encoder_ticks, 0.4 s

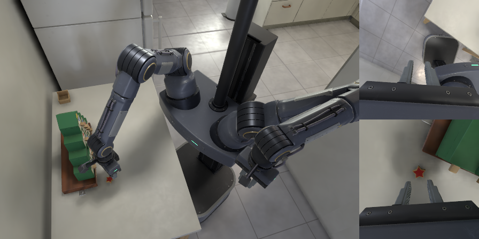R joints -31 64 -32 90 16 36 0, 504 -93 54, 0 1 -100, 2 -100 -1, 35. L joints -46 -31 -42 130 -41 80 18, 236 324 294, 0 0 -100, 0 -100 0, 25. Torso joints 588. Base. Camera 637 374 1012, -45 -40 -80, -73 68 7
1691,2781,1687,3074,2233,2456,2049,35,1519,1697,1566,3524,1585,2963,2258,25,588,0,0,2048

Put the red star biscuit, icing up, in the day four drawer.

1718,2827,1704,3056,2239,2423,2043,32,1520,1697,1567,3525,1585,2963,2258,25,588,0,0,2048
